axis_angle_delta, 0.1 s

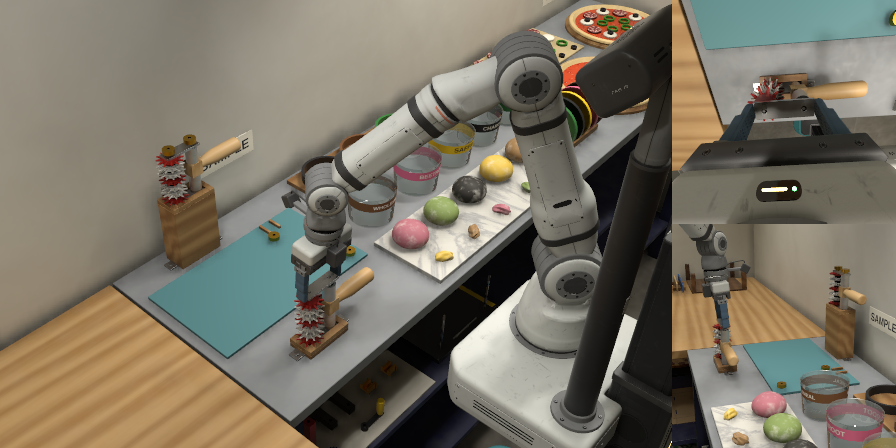R 401 286 149, 9 0 -100, 2 -100 0, 81. Base. Camera -379 1094 1190, 53 -58 -63, -74 -68 0

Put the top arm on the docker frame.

position: 0.0 0.0 -0.2; gripper: 7.2
base: 0.0 0.0 0.0
